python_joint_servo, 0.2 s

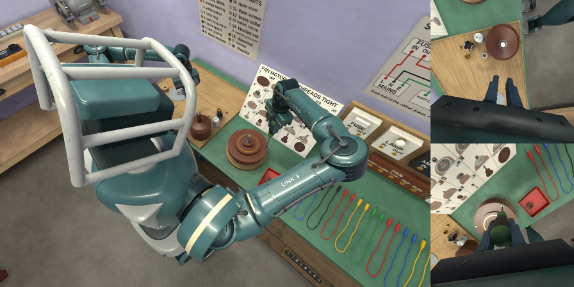R joints 111 26 -117 89 -70 74 81, 498 -117 240, 0 -1 -100, -41 -91 0, 29. L joints 107 65 -108 116 -85 85 -64, 403 285 232, 0 0 -100, -91 41 0, 17. Torso joints 453. Base. Camera -10 -288 928, 36 37 -85, 67 -74 -3
right.servo_j([1.941, 0.447, -2.037, 1.554, -1.222, 1.297, 1.406])
right.gripper.move(0.029)
left.servo_j([1.874, 1.126, -1.892, 2.023, -1.478, 1.475, -1.122])
left.gripper.move(0.017)
torso.move(0.453)
base.move(0.000, 0.000, 0.000)

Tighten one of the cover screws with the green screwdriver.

right.servo_j([1.944, 0.449, -2.048, 1.555, -1.211, 1.283, 1.548])
right.gripper.move(0.000)
left.servo_j([1.874, 1.125, -1.892, 2.022, -1.477, 1.475, -1.122])
